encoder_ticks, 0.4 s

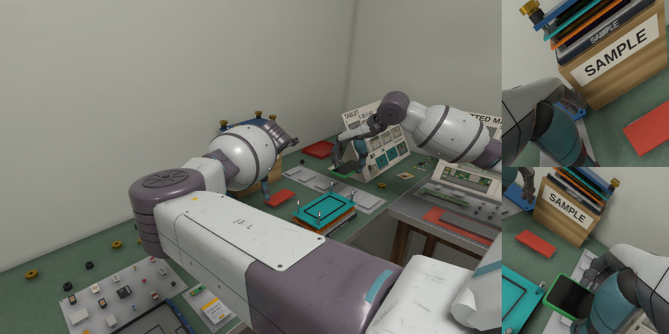R joints 39 63 -2 112 56 -78 20, 662 -490 996, -2 -2 -100, 100 1 -2, 57, tips 21 18 153, 34 95 155, 9 95 154. L joints 106 7 -91 76 -134 75 -104, 838 -192 944, 0 0 -100, -100 -1 0, 118, tips 21 11 153, 34 -127 155, 9 -127 154. Torso joints 468. Base. Camera 152 390 1466, 69 -58 -44, -65 -76 -3
2491,2762,2024,3327,2684,1157,2275,57,21,18,153,34,95,155,9,95,154,3252,2122,1014,2914,529,2903,869,118,21,11,153,34,-127,155,9,-127,154,468,0,0,2048

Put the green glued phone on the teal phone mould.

2568,2721,1937,3425,2629,1058,2384,42,22,37,150,33,86,153,9,86,152,3249,2152,1018,2815,554,2816,770,118,21,11,153,34,-127,155,9,-128,154,468,0,0,2048
